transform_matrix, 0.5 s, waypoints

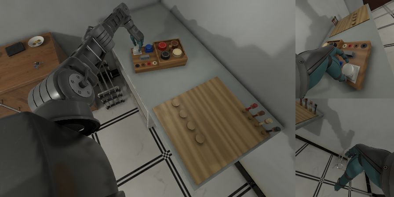R 367 -465 929, 0 0 -100, 100 0 0, 96, tips 15 -12 123, 21 106 124, 4 106 125, -13 107 122. L 333 761 839, 0 0 -100, -65 76 0, 23, tips -1 -20 125, 30 -71 125, 7 -44 69, -10 -42 62. Base. Head 72 64. Camera 179 59 1500, 14 42 -90, 95 -31 0
right matrix: 0.000 1.000 0.000 0.367 1.000 0.000 0.000 -0.465 0.000 0.000 -1.000 0.929; gripper: 0.096; thumb: 0.015 -0.012 0.123; index: 0.021 0.106 0.124; middle: 0.004 0.106 0.125; ring: -0.013 0.107 0.122
left matrix: -0.763 -0.646 0.001 0.333 -0.646 0.763 0.002 0.761 -0.002 0.001 -1.000 0.839; gripper: 0.023; thumb: -0.001 -0.020 0.125; index: 0.030 -0.071 0.125; middle: 0.007 -0.044 0.069; ring: -0.010 -0.042 0.062
base: 0.000 0.000 0.000
head: 1.255 1.117

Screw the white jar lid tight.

right matrix: -0.001 1.000 0.000 0.367 1.000 0.001 0.000 -0.465 0.000 0.000 -1.000 0.928
left matrix: -0.763 -0.646 0.001 0.334 -0.646 0.763 0.003 0.761 -0.003 0.001 -1.000 0.840; gripper: 0.008; thumb: 0.017 -0.033 0.122; index: 0.016 -0.057 0.122; ring: -0.010 -0.042 0.061
head: 1.253 1.117
